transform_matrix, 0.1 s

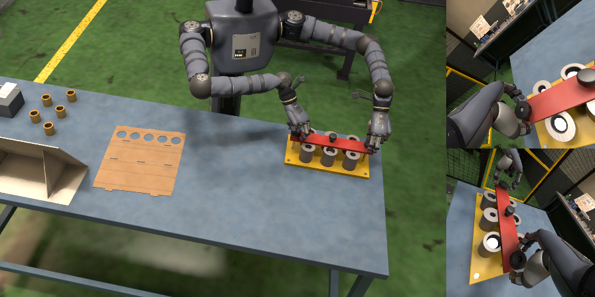R 509 106 118, 0 -1 -100, 89 45 0, 52, tips 14 12 124, 24 79 126, 6 79 125, -10 40 61, -21 39 56. L 636 365 119, 0 1 -100, -94 33 0, 51, tips 15 -14 124, 24 -80 126, 6 -80 126, -10 -40 61, -22 -40 56. Base. Camera 1678 -592 1371, -66 22 -72, 27 96 5
right matrix: -0.446 0.895 0.003 0.509 0.895 0.446 -0.007 0.106 -0.007 0.000 -1.000 0.118; gripper: 0.052; thumb: 0.014 0.012 0.124; index: 0.024 0.079 0.126; middle: 0.006 0.079 0.125; ring: -0.010 0.040 0.061; little: -0.021 0.039 0.056
left matrix: -0.329 -0.944 0.003 0.636 -0.944 0.329 0.007 0.365 -0.007 -0.001 -1.000 0.119; gripper: 0.051; thumb: 0.015 -0.014 0.124; index: 0.024 -0.080 0.126; middle: 0.006 -0.080 0.126; ring: -0.010 -0.040 0.061; little: -0.022 -0.040 0.056
base: 0.000 0.000 0.000

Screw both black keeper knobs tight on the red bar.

right matrix: -0.744 0.669 -0.003 0.509 0.669 0.744 -0.003 0.107 0.001 -0.004 -1.000 0.118; gripper: 0.051; thumb: 0.015 0.014 0.124; index: 0.024 0.080 0.125; middle: 0.007 0.079 0.125; ring: -0.010 0.041 0.065; little: -0.021 0.039 0.059
left matrix: 0.035 -0.999 -0.004 0.636 -0.999 -0.035 -0.001 0.365 0.001 0.004 -1.000 0.118; thumb: 0.015 -0.013 0.124; index: 0.024 -0.079 0.126; ring: -0.010 -0.041 0.065; little: -0.022 -0.040 0.057
